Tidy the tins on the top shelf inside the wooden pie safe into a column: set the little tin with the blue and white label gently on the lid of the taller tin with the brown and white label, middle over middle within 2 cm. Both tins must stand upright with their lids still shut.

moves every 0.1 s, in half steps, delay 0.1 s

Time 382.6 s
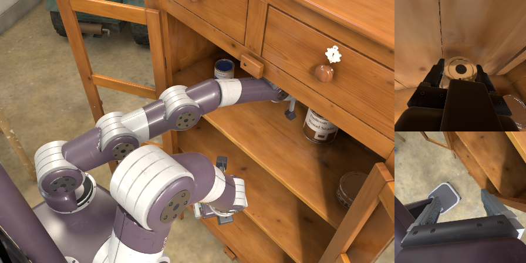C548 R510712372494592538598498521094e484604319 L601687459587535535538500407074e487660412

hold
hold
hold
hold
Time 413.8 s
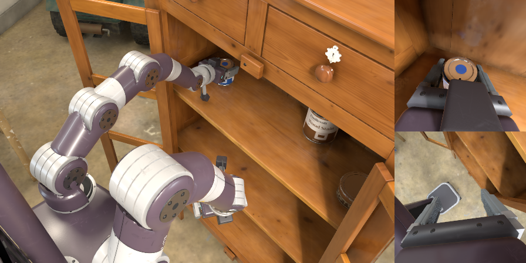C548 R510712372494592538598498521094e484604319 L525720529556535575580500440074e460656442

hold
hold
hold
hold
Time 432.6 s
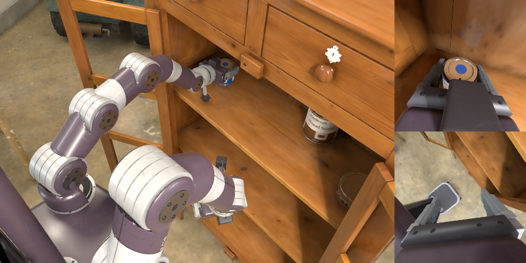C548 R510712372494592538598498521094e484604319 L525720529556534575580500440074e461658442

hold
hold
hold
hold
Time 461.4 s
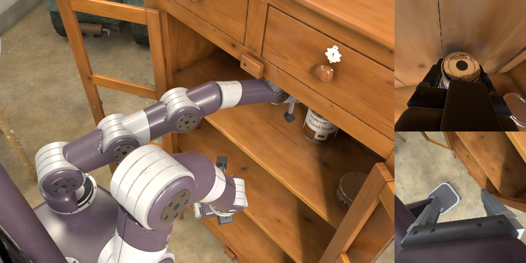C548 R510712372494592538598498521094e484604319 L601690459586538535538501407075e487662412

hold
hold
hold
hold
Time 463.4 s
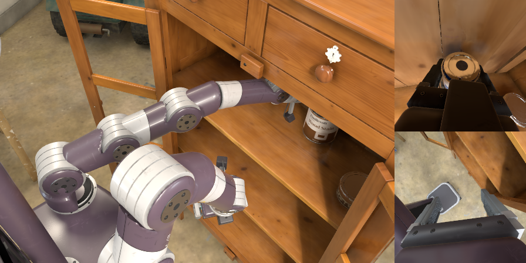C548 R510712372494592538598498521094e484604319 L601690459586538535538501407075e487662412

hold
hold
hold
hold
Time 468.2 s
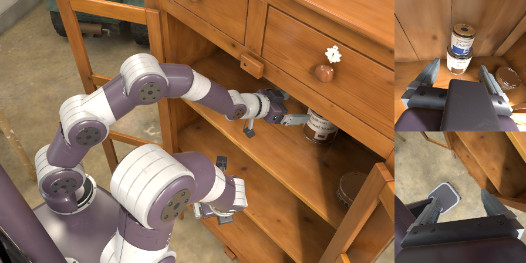C548 R510712372494592538598498521094e484604319 L571694447586538535538500407094e470631405

hold
hold
hold
hold
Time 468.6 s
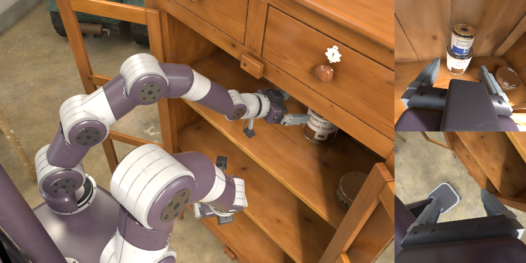C548 R510712372494592538598498521094e484604319 L571694447586538535538500407094e470631405

hold
hold
hold
hold
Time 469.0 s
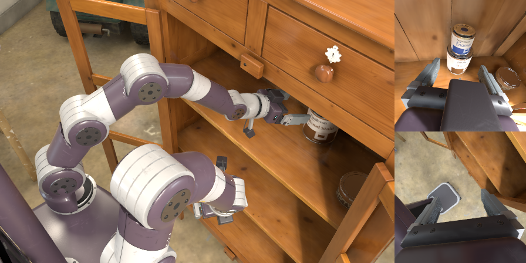C548 R510712372494592538598498521094e484604319 L571694447586538535538500407094e470631405

hold
hold
hold
hold
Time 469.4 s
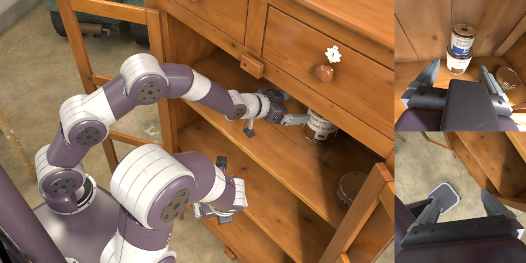C548 R510712372494592538598498521094e484604319 L571694447586538535538500407094e470631405

hold
hold
hold
hold
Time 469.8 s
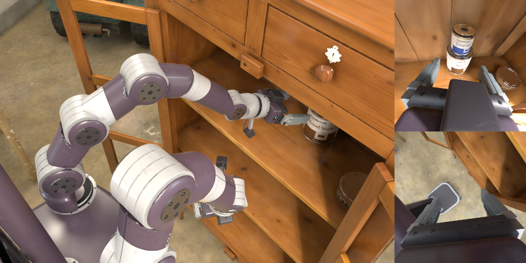C548 R510712372494592538598498521094e484604319 L571694447586538535538500407094e470631405

hold
hold
hold
hold
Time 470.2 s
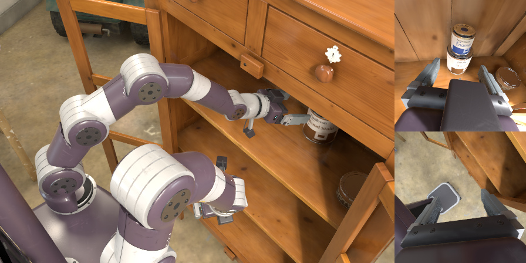C548 R510712372494592538598498521094e484604319 L571694447586538535538500407094e470631405

done
